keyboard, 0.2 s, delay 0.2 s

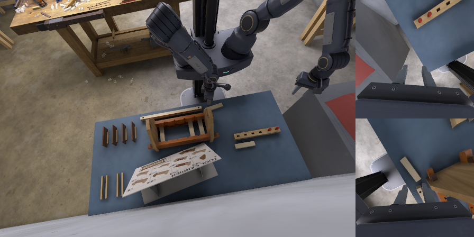R 99 830 495, 5 100 -1, -24 0 -97, 38. L 537 756 458, 0 100 0, -89 0 45, 38. Base. Camera 947, -9 90 42, 99 10 0

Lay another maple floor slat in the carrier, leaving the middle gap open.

R> d13 f21 w2 q10 j1
